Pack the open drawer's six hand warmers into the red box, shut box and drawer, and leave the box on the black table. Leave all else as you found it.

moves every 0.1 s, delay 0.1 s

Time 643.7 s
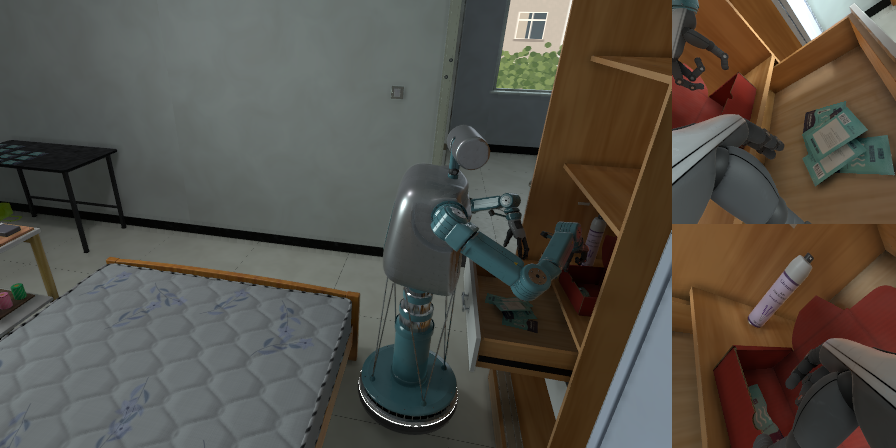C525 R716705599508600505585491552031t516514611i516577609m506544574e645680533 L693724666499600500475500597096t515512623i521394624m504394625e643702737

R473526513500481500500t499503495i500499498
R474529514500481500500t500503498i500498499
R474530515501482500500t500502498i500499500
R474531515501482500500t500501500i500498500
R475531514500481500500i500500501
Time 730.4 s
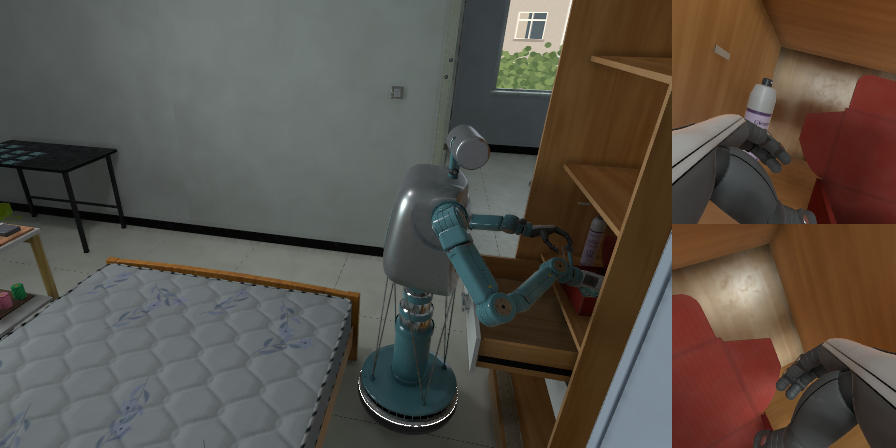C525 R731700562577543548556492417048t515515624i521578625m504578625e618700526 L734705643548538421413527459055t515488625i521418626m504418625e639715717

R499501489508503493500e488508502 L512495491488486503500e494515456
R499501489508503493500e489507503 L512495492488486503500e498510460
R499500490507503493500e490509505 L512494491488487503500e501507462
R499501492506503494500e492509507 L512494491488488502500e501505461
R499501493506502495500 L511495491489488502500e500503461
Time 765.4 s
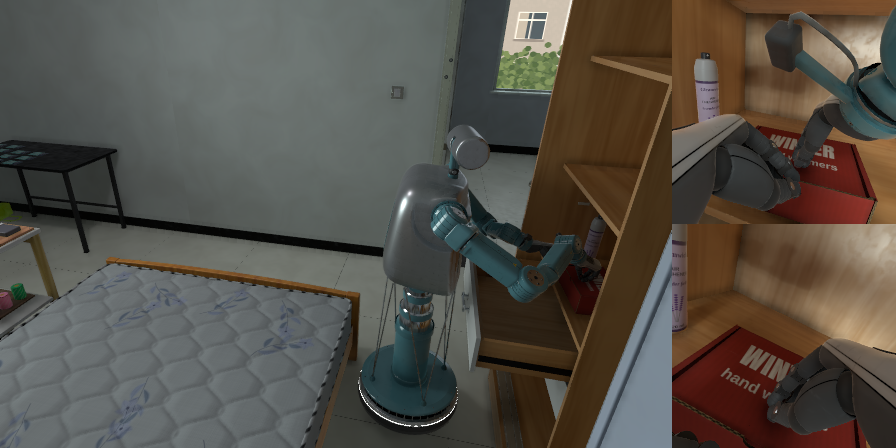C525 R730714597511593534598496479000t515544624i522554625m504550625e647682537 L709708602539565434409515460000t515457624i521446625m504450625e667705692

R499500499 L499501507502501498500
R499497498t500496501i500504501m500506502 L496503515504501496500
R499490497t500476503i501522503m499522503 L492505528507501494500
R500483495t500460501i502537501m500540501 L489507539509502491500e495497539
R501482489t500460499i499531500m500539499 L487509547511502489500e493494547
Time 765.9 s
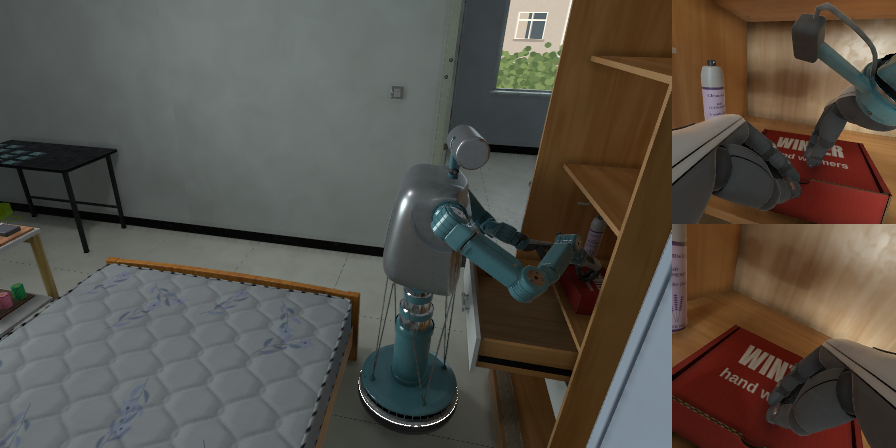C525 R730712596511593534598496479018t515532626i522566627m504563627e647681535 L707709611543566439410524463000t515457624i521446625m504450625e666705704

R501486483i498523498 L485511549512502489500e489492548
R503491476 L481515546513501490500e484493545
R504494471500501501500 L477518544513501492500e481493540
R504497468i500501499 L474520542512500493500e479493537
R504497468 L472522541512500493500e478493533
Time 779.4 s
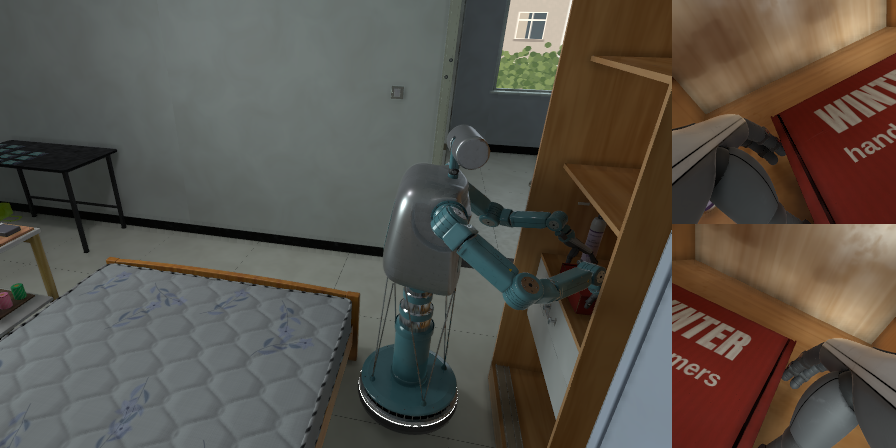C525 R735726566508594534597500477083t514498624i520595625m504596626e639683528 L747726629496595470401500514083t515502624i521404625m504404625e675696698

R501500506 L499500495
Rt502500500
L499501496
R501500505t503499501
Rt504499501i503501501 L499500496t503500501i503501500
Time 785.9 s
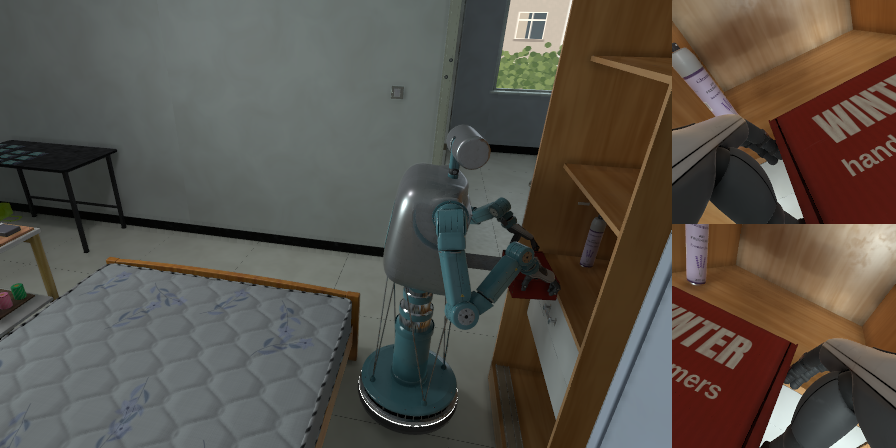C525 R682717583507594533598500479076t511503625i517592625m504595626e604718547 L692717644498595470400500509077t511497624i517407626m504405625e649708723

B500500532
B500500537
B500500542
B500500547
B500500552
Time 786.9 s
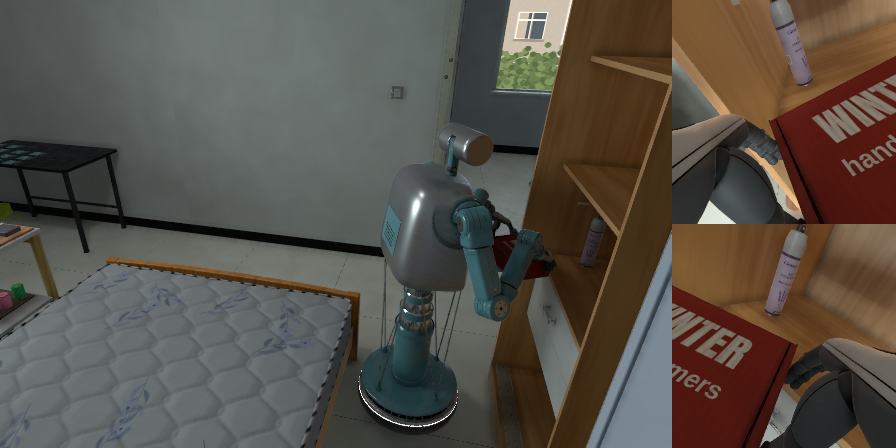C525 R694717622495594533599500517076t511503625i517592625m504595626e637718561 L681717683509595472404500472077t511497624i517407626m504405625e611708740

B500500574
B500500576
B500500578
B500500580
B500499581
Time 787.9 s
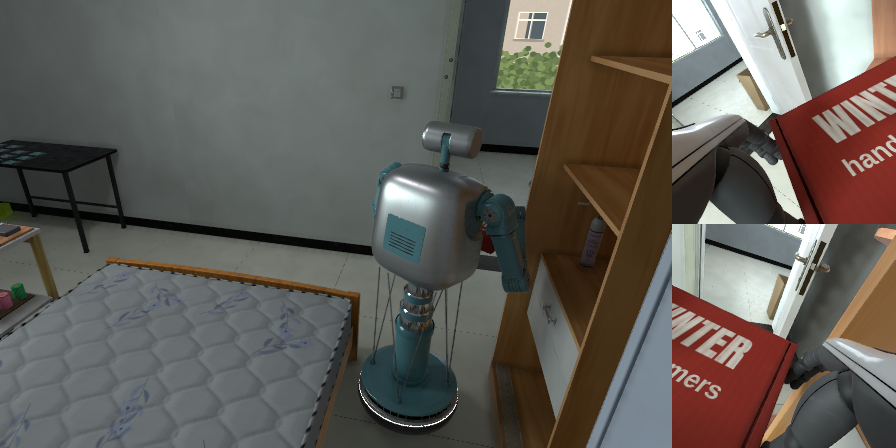C525 R682717688476594524570500571076t511503625i517593625m504595626e671718605 L636717729524595482439500421077t511497624i517407626m504405625e544708735

B500499580
B500499579
B500500577
B501500575
B501500572
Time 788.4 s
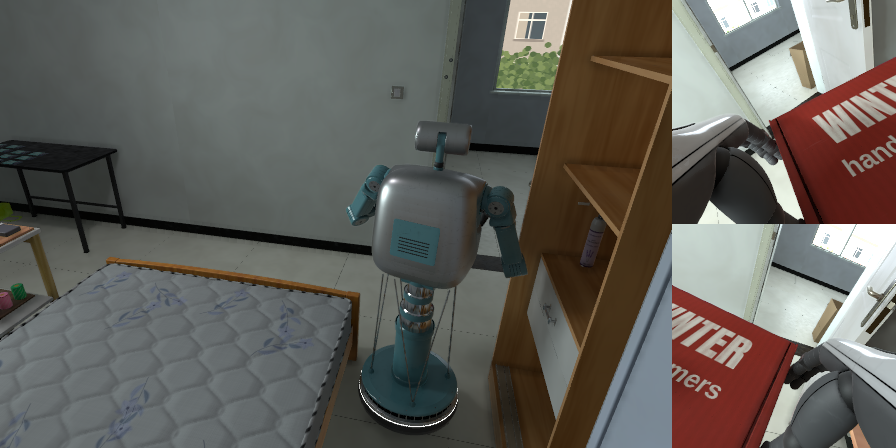C525 R662717714470594515545500589076t511503625i517593625m504595626e677718632 L605717740529595490466500406077t511497624i518407626m504405625e516708717

B500500569
B500500566
B500499563
B500499559
B500500554
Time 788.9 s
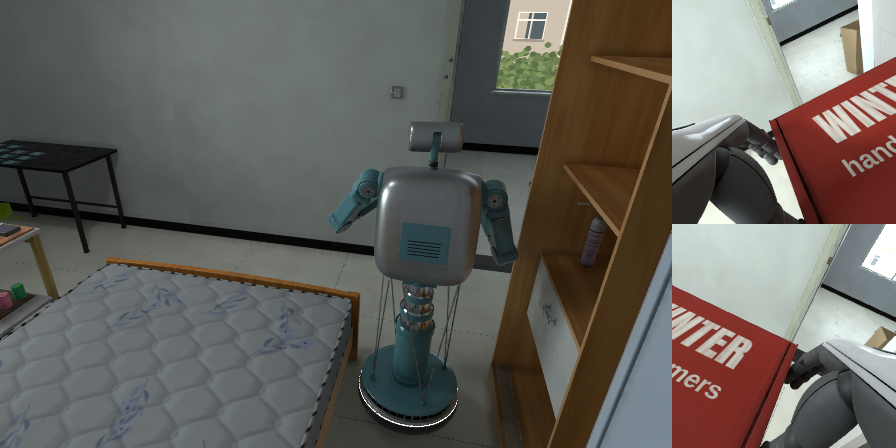C525 R639717732467594507520500598076t511503625i517593625m504595626e675718656 L577717741530595498492500400077t511497624i517407626m504405625e498708697

B500500549
B500500545
B500500541
B500500535
B500500529
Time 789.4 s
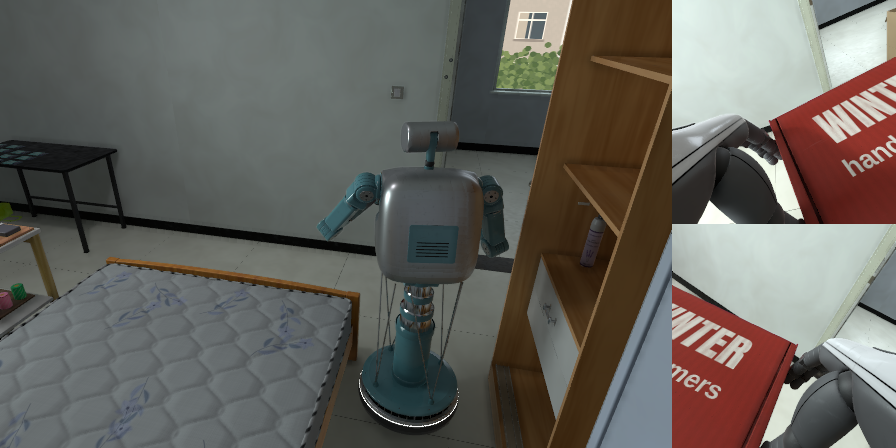C525 R621717739466594501503500600076t511503625i517593625m504595626e670718670 L559717738530595503510500400077t511497624i517407626m504405625e489708681

B500500524
B500500519
B500500513
B500500507
B501499503
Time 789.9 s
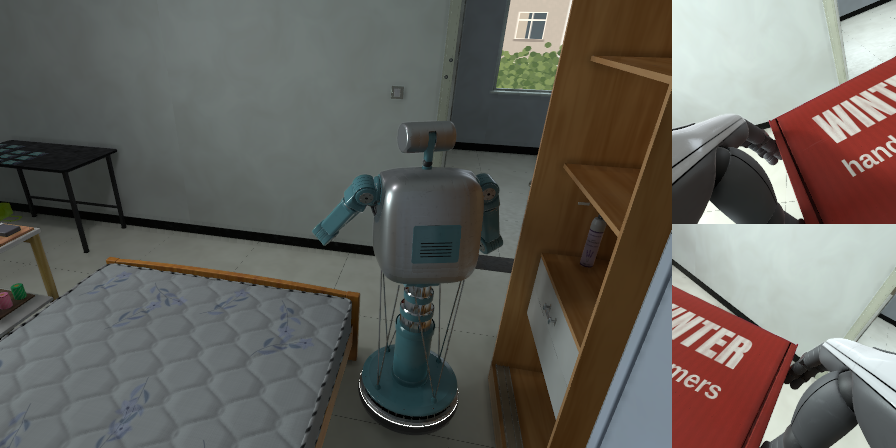C525 R612717742466594498495500600076t511503625i517593625m504595626e668718676 L551717735530595505517500402077t511497624i517407626m504405625e486708674

B505497504
B512493508
B520489513
B527485518
B533481523
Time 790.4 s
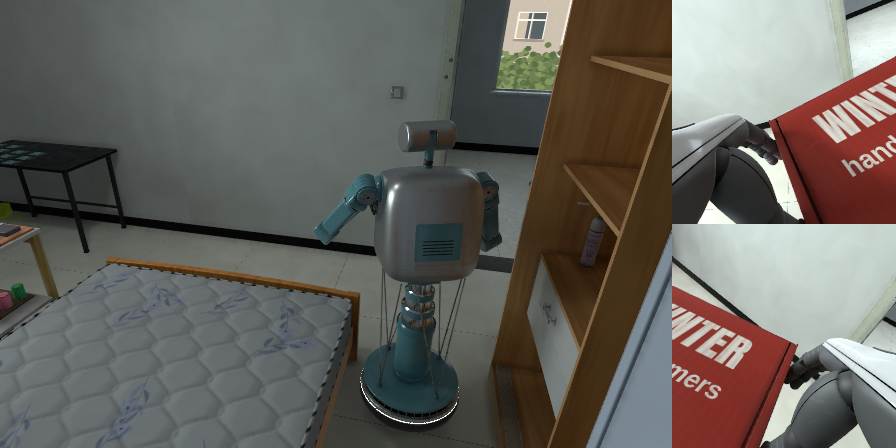C525 R612717749466594497492500600076t511503625i517593625m504595626e670718687 L551717741529595507521500402077t511497624i517407626m504405625e489708679

B538477527
B544475530
B549473533
B552471535
B555469537
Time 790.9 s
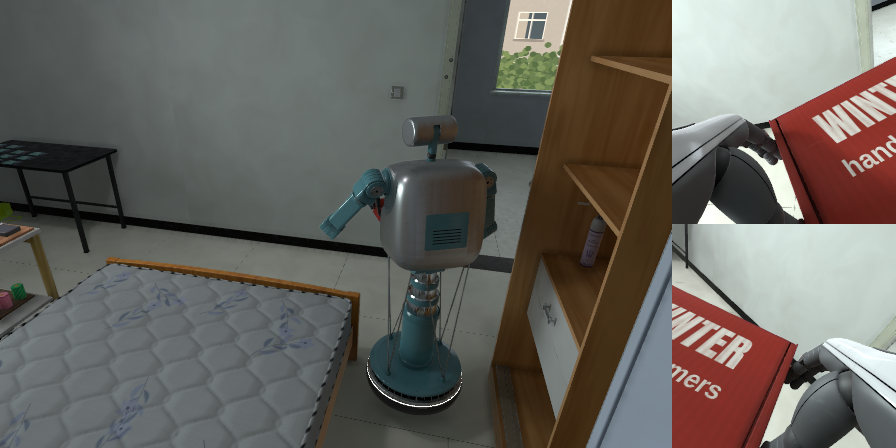C525 R610717777467594494480500598076t511503625i517593625m504595626e675718724 L550717761529595510532500405077t511497624i518407626m504405625e496708694

B558468539
L504499501 B559468541
B559468541
B559468540
B558468539
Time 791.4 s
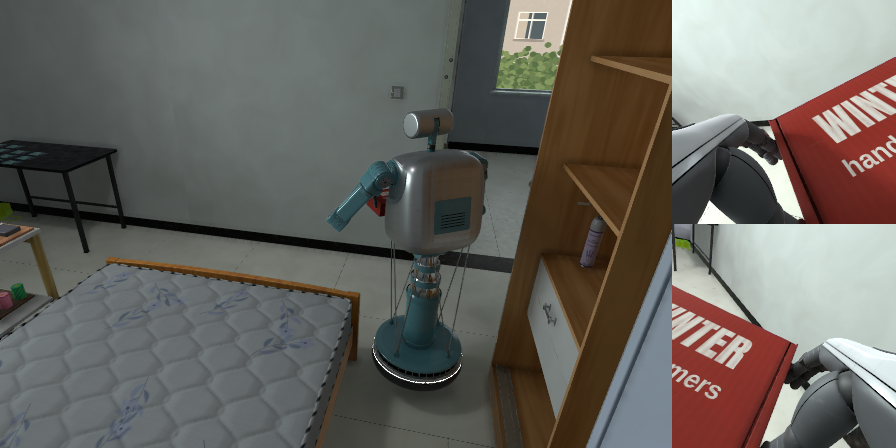C525 R602717813468594488465500594076t511503625i517593625m504595626e674718772 L545717789527595514546500411077t511497624i518407626m504405625e502708714

B556469538
B552471535
B548473533
B543476530
B538478526
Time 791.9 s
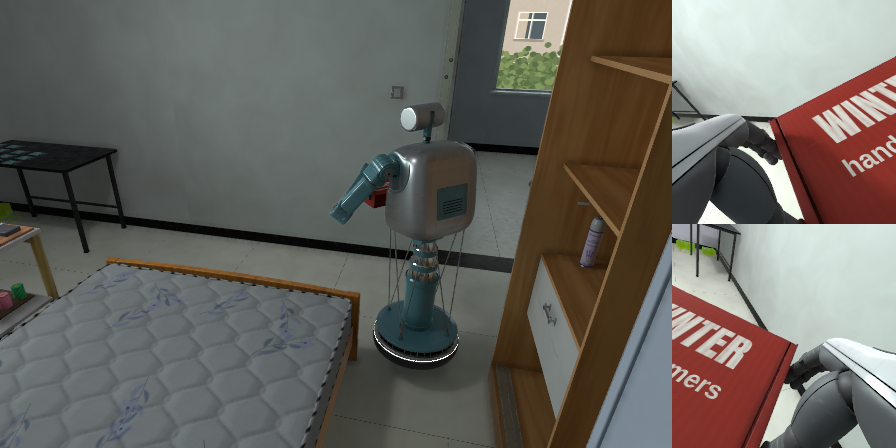C525 R590717845470594484452500588076t511503625i517593625m504595626e668718812 L537717813524595518558500419077t511497624i518407626m504405625e505708732

B533481522
B526485518
B519489514
B512493509
B506497504
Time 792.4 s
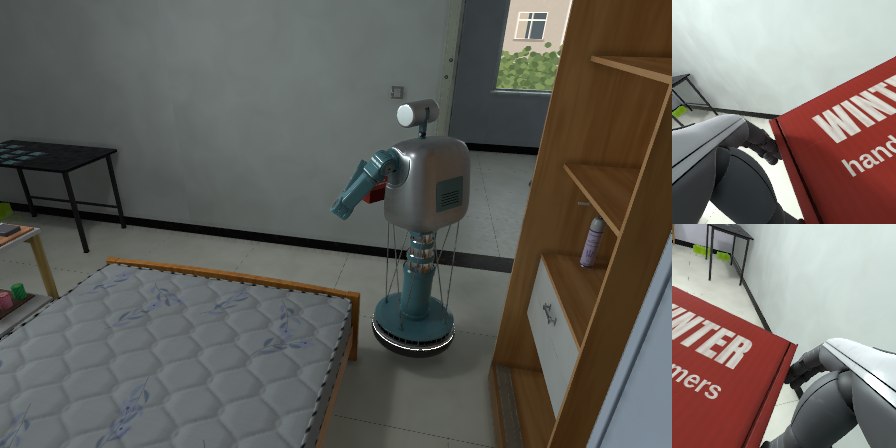C525 R582717861472594482446500584076t511503625i517593625m504595626e663718831 L532718825523595519564500423077t511497624i518407626m504405625e506708740

B505499502
B510498504
B520496508
B530495512
B539494515
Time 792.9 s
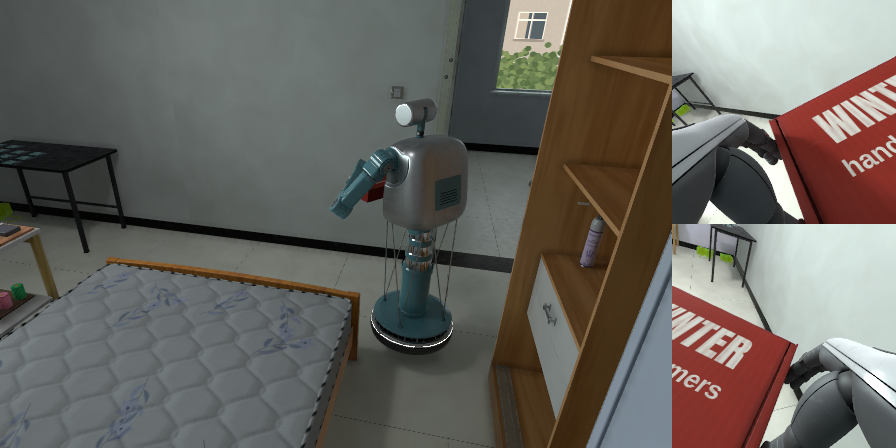C525 R578717866472594481444500583076t511503625i517593625m504595626e658718840 L528717829522595520566500424077t511497624i518407626m504405625e503708745

B546493518
B552492521
B557491523
B561491524
B564491525
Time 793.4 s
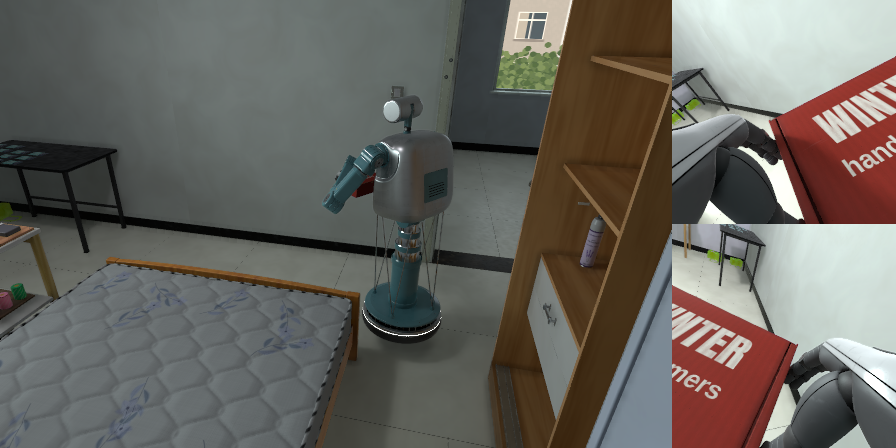C525 R556717889473594479438500578076t511503625i517593625m504595626e637718871 L510717848521595522571500430077t511497624i518407626m504405625e491708764

B565490526
B565490527
B564491526
B562491525
B559491524
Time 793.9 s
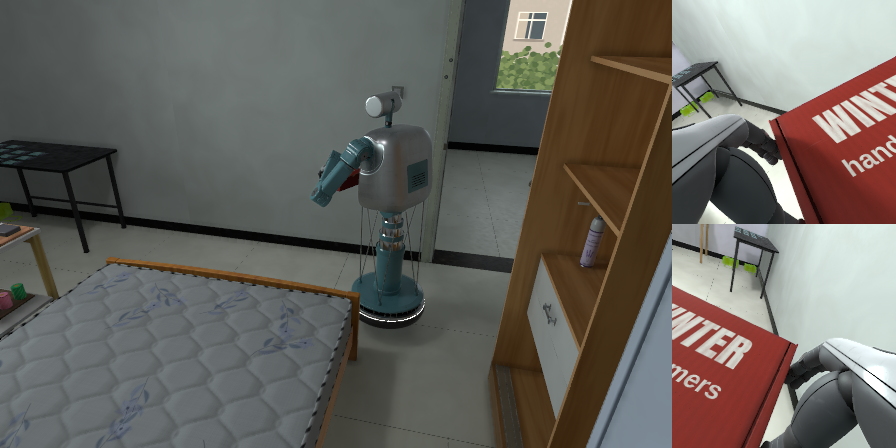C525 R526717916476594477430500572076t511503625i517593625m504595626e609718906 L484717870519595524578500437077t511497624i518407626m504405625e474708784

B554492522
B547493519
B540494516
B532495513
B524496510
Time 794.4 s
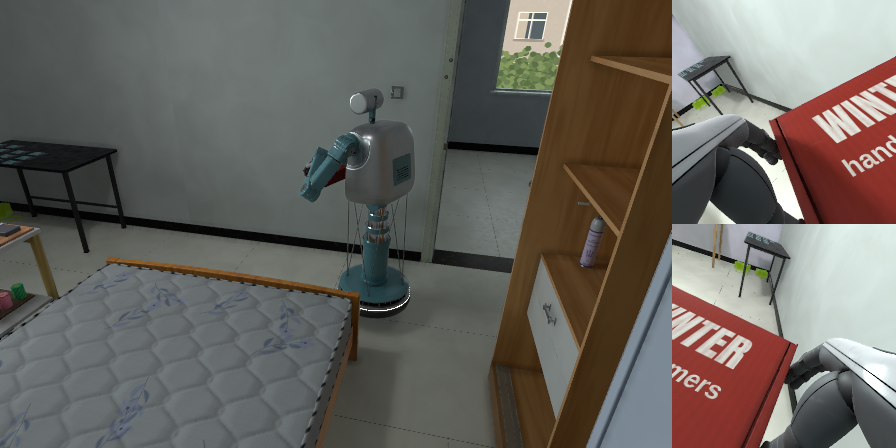C525 R502717934478594475425500566076t511503625i517593625m504595626e587718928 L463718885517595525583500444077t511497624i518407626m504405625e461708797

B515497506
B506499502
hold
hold
hold
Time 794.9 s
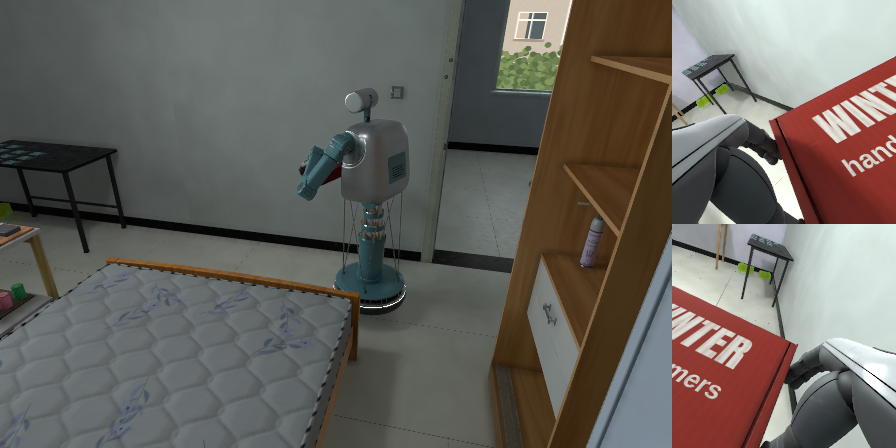C525 R497717937478594474424500565076t511503625i517593625m504595626e583718931 L459717887516595525583500445077t511497624i518407626m504405625e459708799

hold
hold
hold
R500500500500500500500 L500500500500500500500
hold
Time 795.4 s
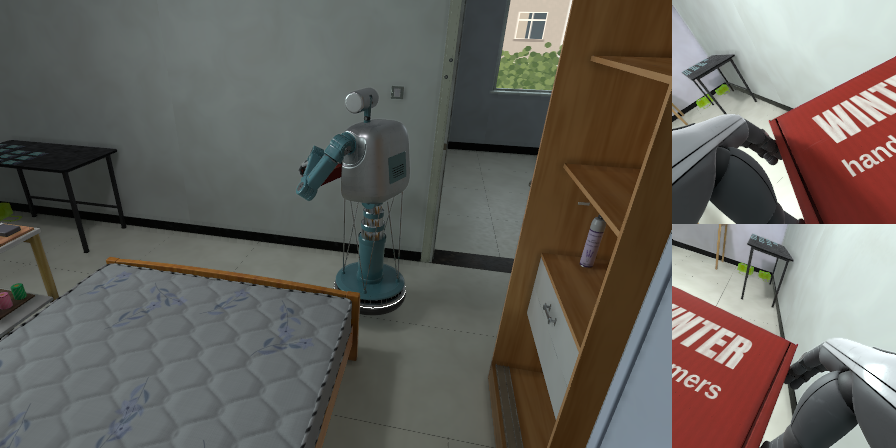C525 R497717937478594474424500565076t511503625i518593625m504595626e583718931 L459717888516595525583500445077t511497624i518407626m504405625e459708799

B503501500
B508503500
B512505500
B517507501
B521508501
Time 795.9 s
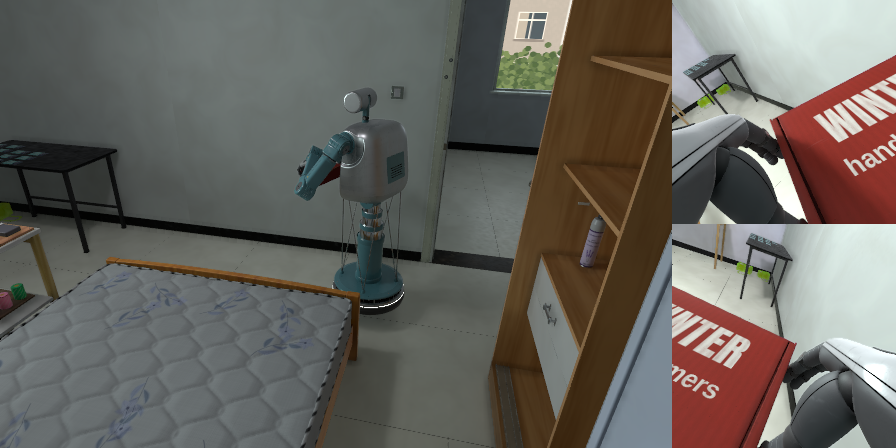C525 R493717938478594475424500565077t512502625i519593625m504595626e578718933 L455718889516596525584500445078t512498624i519406626m504405625e454708800

B525509501
B529511501
B533513501
B537514501
B540515501
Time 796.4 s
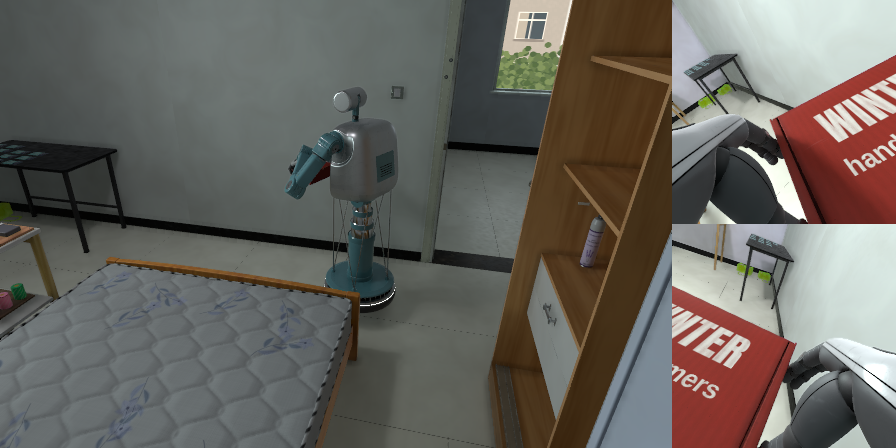C525 R477717944478594475424500565077t512502625i519593625m504595626e560718939 L439718894516596525584500446078t512498624i519406626m504405625e437708806

B544516501
B547518501
B550519502
B553520502
B556521502
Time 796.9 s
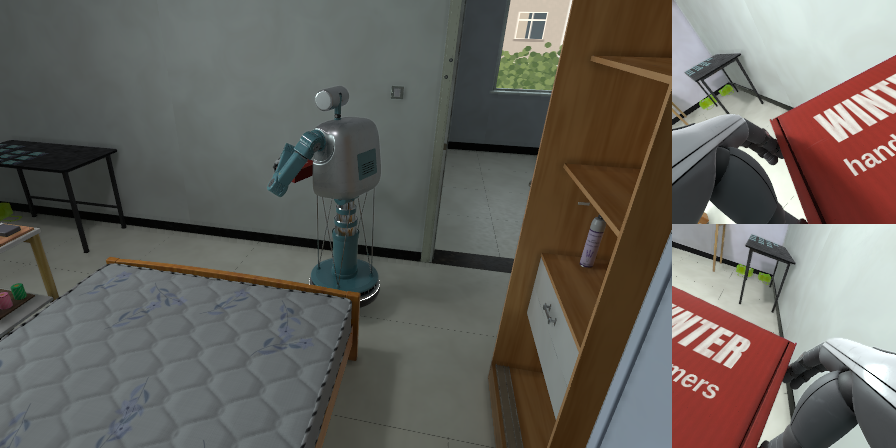C525 R450717952478594475424500565077t512502625i519593625m504595626e532718949 L412718902516596525584500446078t512498624i519406626m504405625e409708814

B558522502
B560523502
B562524501
B564524501
B565524502
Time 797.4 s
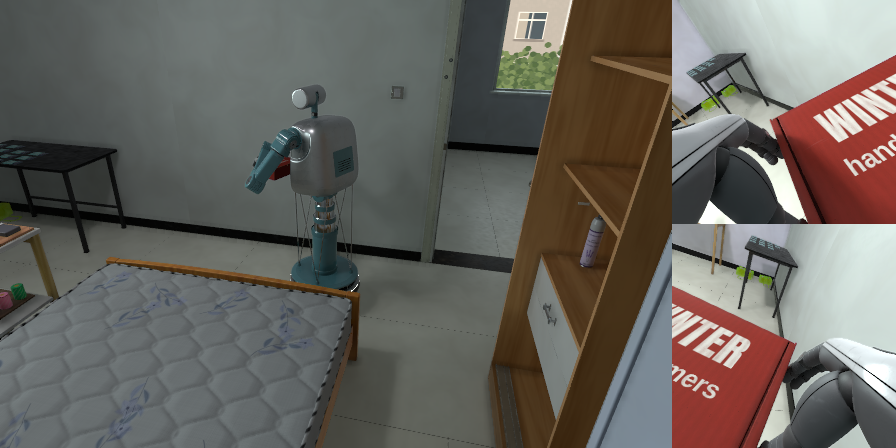C525 R415717963478594474423500564077t512502625i519593625m504595626e497718960 L377718913516596525584500447078t512498624i519406626m504405625e375708825

B566525503
B567526502
B568526502
B568526502
B567525502
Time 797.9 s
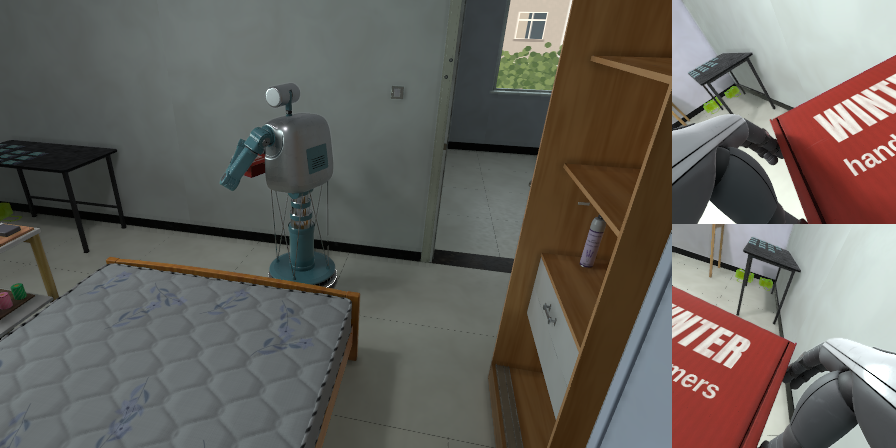C525 R375717975479594474423500563077t512502625i519593625m504595626e457718973 L338718924516596525585500447078t512498624i519406626m504405625e336708837

B567525502
B566525502
B565525502
B564525502
B563524502
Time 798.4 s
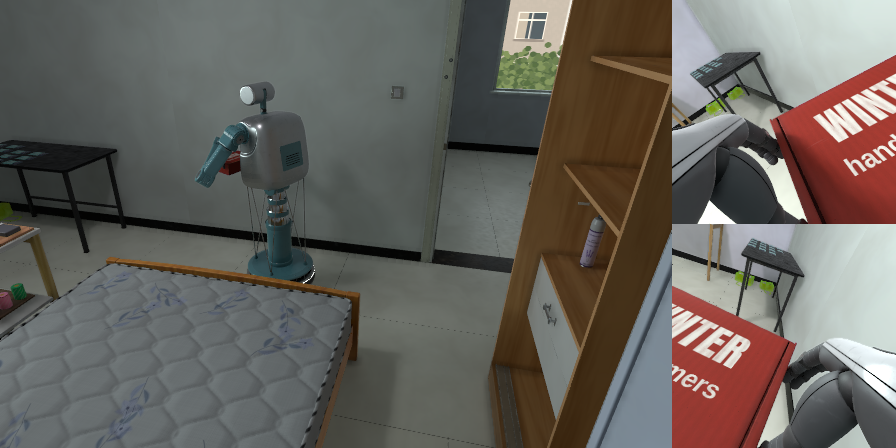C525 R336717986479594474422500563077t512502625i519593625m504595626e418718985 L299718935515596525585500448078t512498624i519406626m504405625e299708848

B561523502
B559522502
B557521502
B554521502
B551520501
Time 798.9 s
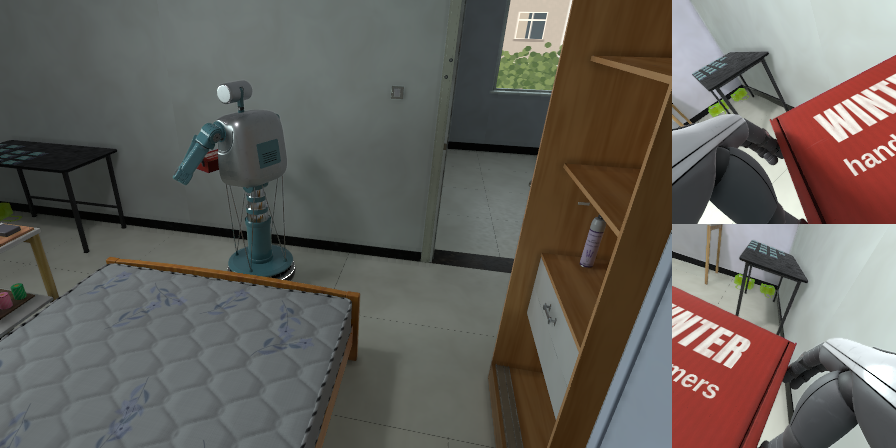C525 R301717996479594474422500562077t512502625i519593625m504595626e384718995 L265718945515596525586500449078t512498624i519406626m504405625e265708857

B548518501
B545517501
B542516501
B539514501
B535513502
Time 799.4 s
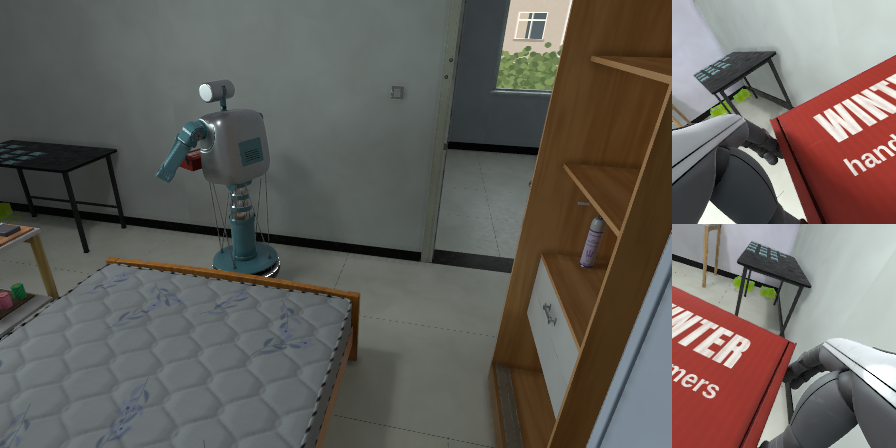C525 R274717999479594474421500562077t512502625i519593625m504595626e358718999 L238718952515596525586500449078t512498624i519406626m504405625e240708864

B530512501
B526510501
B522508501
B518507501
B514505500
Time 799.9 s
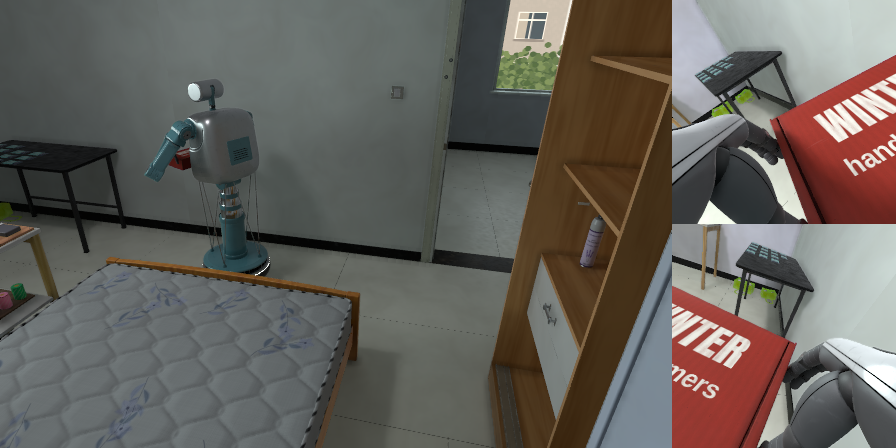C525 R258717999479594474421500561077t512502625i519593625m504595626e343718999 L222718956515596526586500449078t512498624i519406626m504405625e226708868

B510504500
B505502500
B502501500
B504501500
B508502500
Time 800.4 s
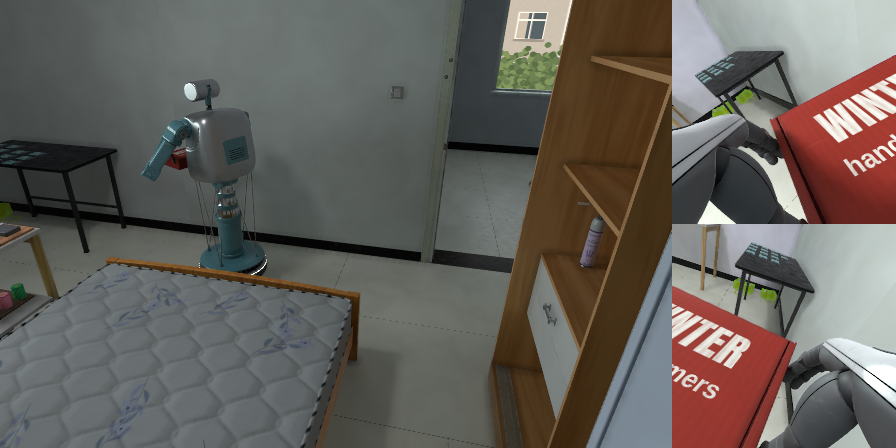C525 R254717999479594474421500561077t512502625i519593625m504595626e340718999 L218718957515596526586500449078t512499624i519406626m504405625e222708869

B513504500
B517506501
B521508501
B526509500
B530510500
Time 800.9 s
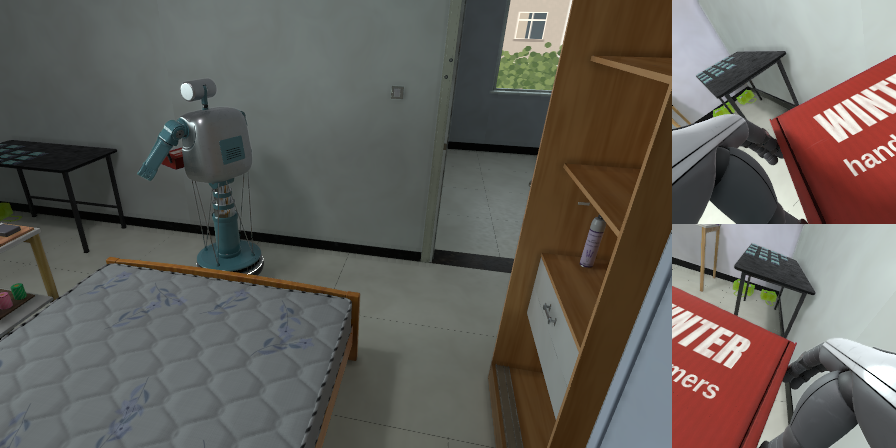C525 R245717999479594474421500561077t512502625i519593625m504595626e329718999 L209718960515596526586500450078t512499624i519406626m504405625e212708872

B533511501
B537512501
B541513501
B544515501
B547516501
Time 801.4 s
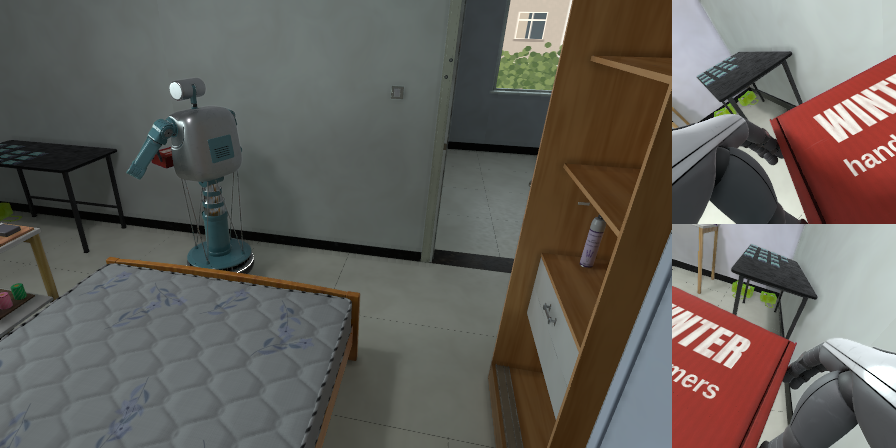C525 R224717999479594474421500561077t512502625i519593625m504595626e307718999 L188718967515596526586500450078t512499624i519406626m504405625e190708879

B551517501
B554518501
B556519501
B558520501
B561520501
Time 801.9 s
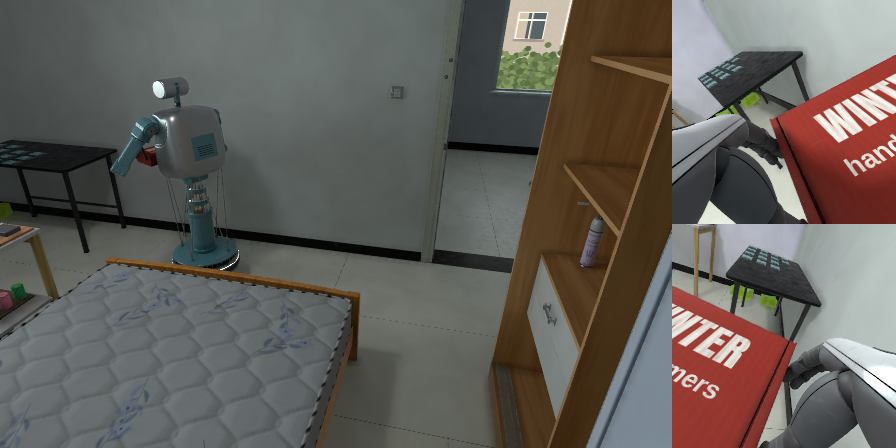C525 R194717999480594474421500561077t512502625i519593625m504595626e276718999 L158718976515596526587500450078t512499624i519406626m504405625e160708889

B563521502
B564522502
B565522501
B567522501
B568523502
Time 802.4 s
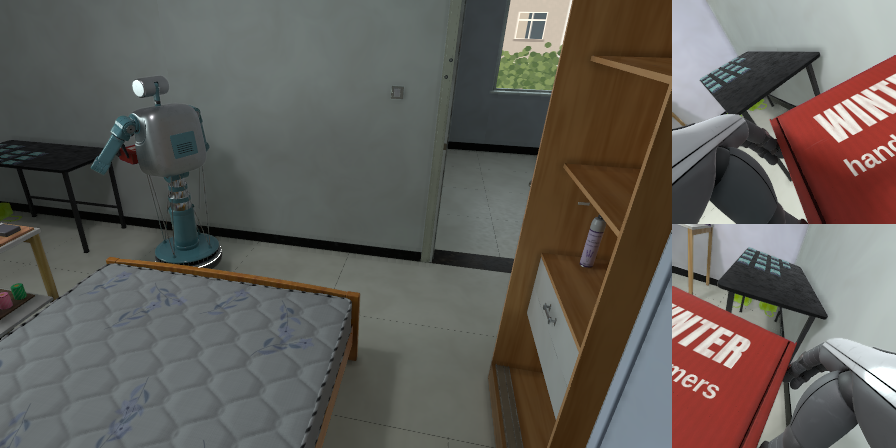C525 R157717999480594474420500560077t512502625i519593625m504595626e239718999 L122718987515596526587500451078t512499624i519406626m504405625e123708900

B569523502
B569523501
B568523501
B568523501
B568523502
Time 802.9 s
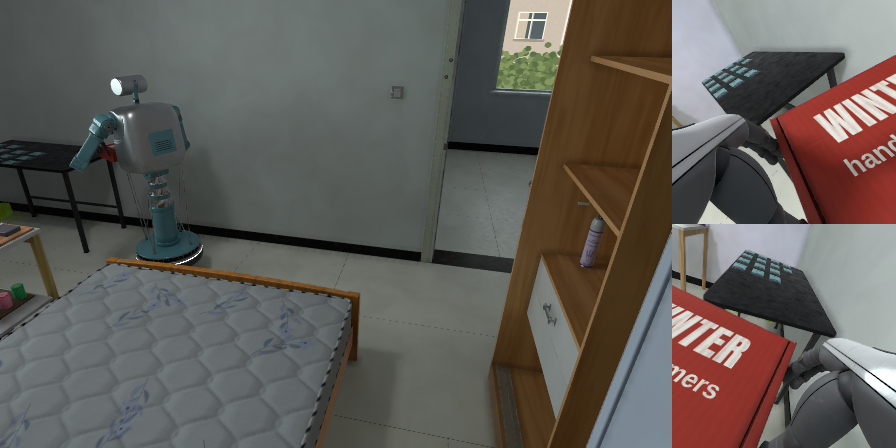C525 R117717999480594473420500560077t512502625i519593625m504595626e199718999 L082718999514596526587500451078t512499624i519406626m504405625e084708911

B567523502
B566522501
B565521501
B563521502
B561521502
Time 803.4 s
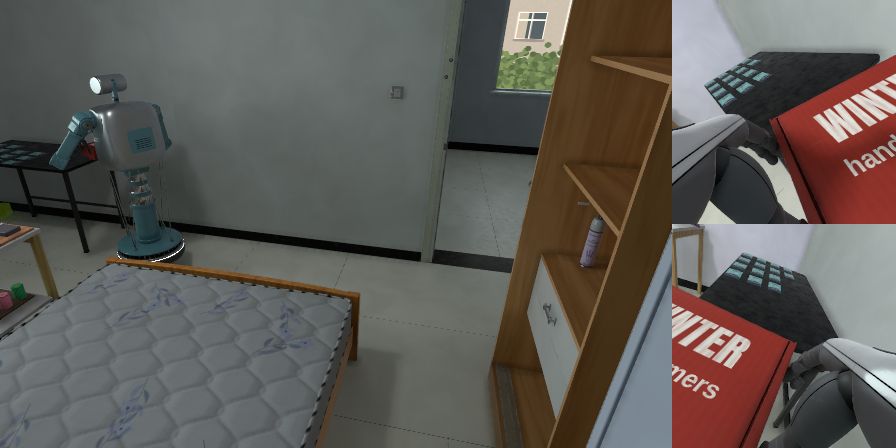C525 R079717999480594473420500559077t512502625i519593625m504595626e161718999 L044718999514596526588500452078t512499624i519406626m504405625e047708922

B559520501
B557519501
B554518501
B551517501
B548516501
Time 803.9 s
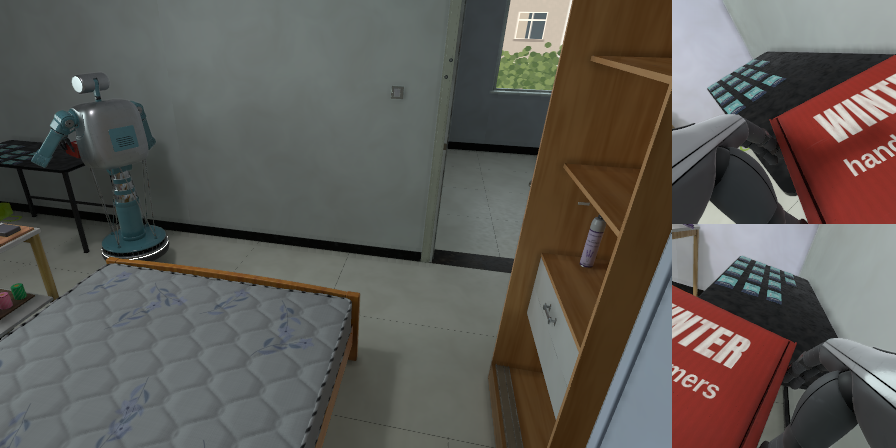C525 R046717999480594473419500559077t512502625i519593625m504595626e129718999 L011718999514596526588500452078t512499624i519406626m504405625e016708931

B545515501
B541514501
B537513501
B534511501
B530510500
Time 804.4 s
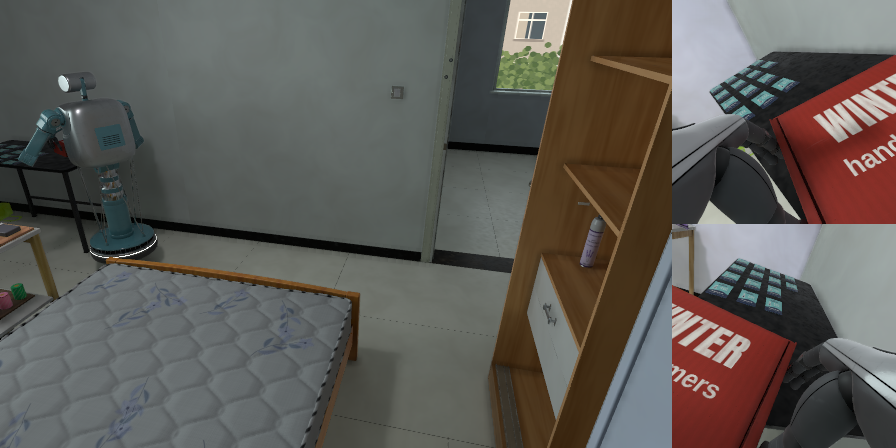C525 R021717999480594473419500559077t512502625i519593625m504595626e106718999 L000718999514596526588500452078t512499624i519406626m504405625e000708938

B526509500
B522507501
B518506501
B513505500
B509503500
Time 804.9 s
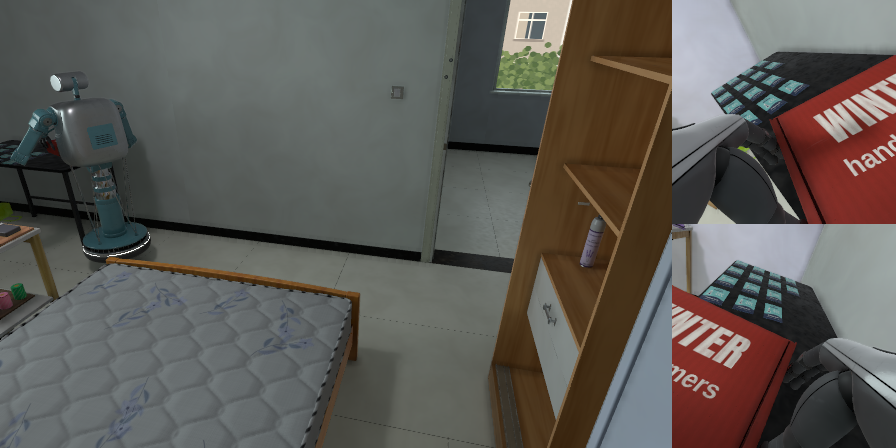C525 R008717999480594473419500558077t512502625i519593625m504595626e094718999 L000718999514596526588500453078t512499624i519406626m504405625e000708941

B505501500
hold
hold
hold
hold
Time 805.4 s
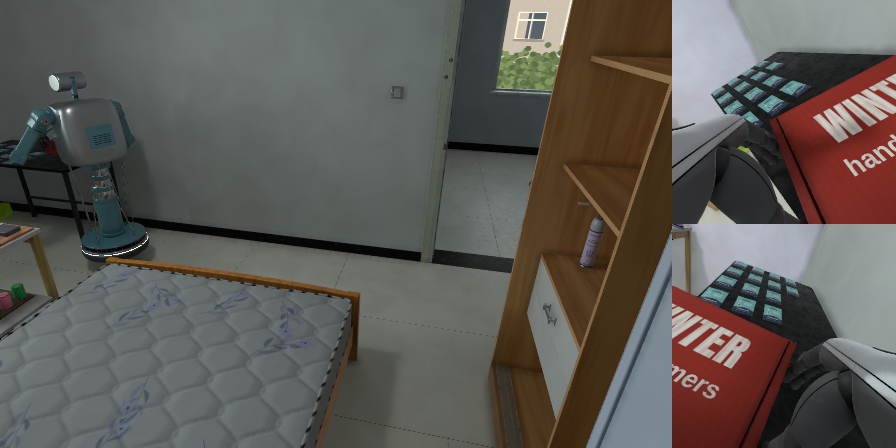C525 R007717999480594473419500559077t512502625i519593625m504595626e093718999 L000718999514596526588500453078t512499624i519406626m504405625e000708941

hold
hold
L501499502
R497499499 L500499503
R495500500 L498499506
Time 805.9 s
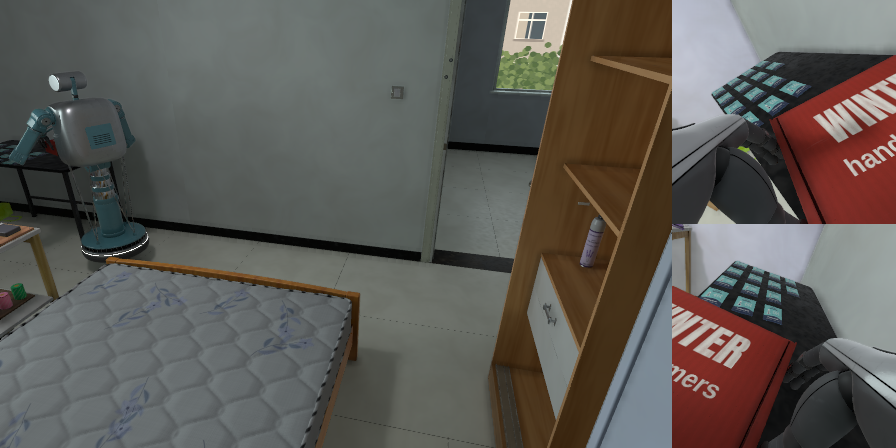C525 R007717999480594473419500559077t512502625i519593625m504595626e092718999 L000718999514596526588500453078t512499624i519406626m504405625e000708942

R492501502 L495499509
R488503507 L491502513
R482505512 L486505518
R477509517 L481508523
R472512521 L476511527
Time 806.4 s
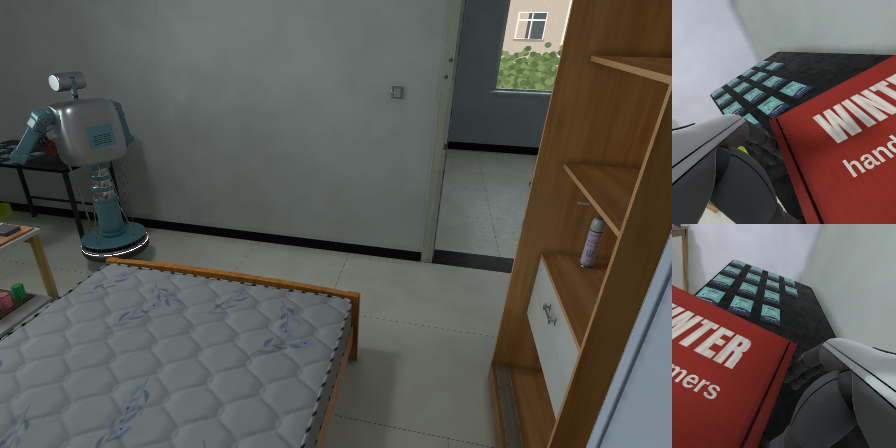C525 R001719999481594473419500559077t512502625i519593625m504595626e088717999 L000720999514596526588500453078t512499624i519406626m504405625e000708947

R470513523 L474512529
R469513523 L474513530
R471516522 L475515529
R473520519 L478519527
R477525515 L482523523
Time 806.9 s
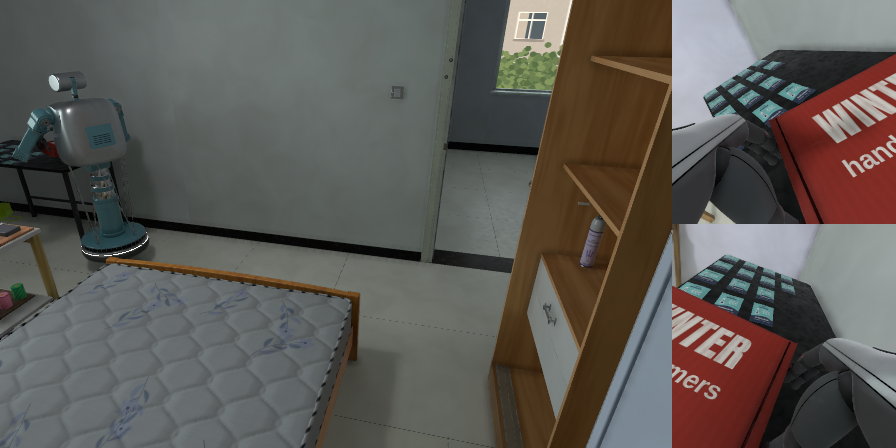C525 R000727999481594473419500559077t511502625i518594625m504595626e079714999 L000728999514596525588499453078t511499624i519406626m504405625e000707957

R481529511 L486528519
R486530507 L491529514
R490526503 L496525511
R494520499 L499519508
R497514497 L501513505
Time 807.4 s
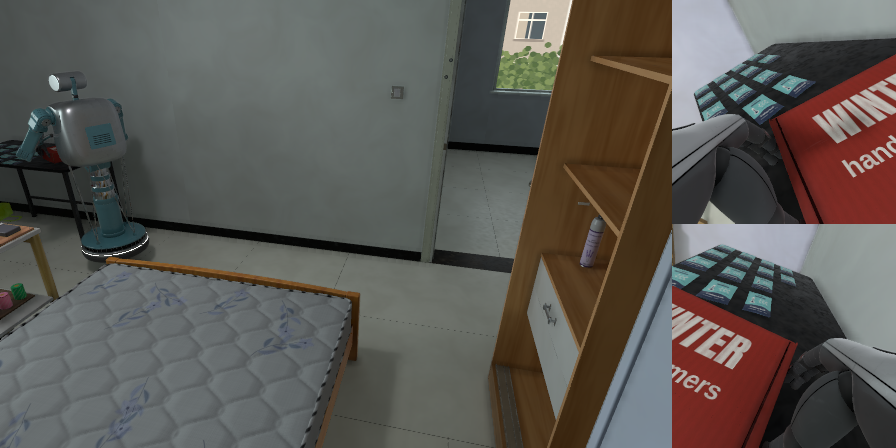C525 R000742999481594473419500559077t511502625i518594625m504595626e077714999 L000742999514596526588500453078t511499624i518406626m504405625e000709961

R497511496 L503509504
R497509495 L503508504
R498508495 L503508504
R498507495 L503506503
L504504503
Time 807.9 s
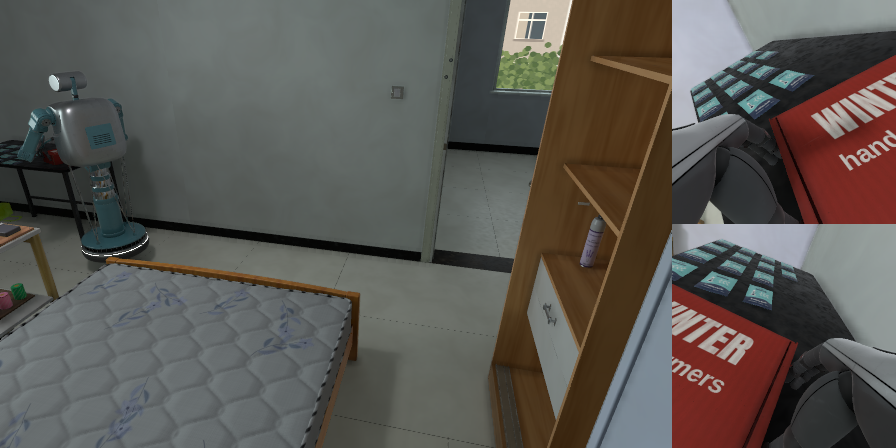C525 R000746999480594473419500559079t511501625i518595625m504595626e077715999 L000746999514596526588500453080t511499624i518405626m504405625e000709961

hold
hold
hold
hold
hold
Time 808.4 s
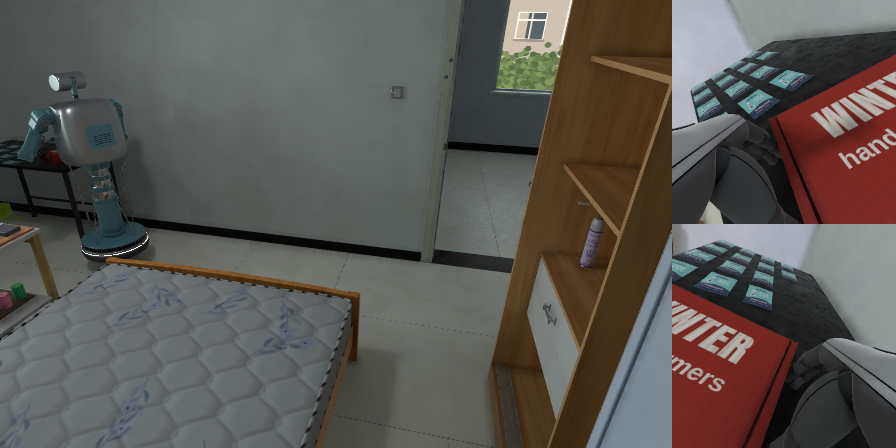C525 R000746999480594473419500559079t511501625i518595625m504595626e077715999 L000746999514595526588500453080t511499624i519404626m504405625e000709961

hold
hold
hold
hold
hold
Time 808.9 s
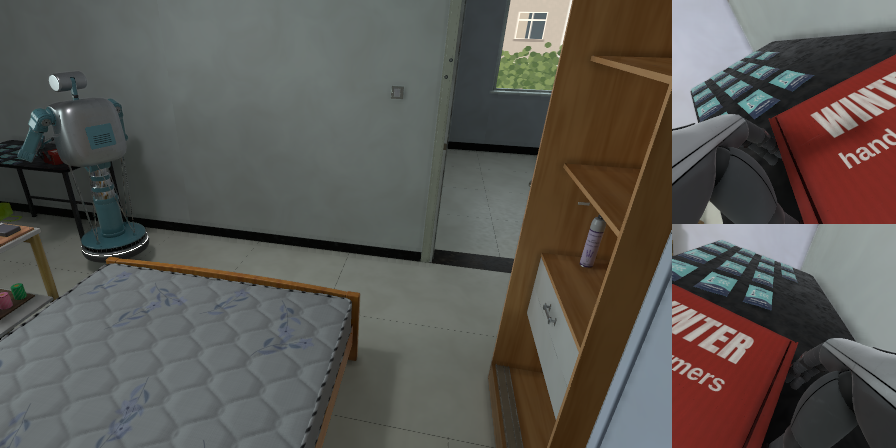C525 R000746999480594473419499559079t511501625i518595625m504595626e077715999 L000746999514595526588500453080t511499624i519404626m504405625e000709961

hold
hold
hold
hold
hold
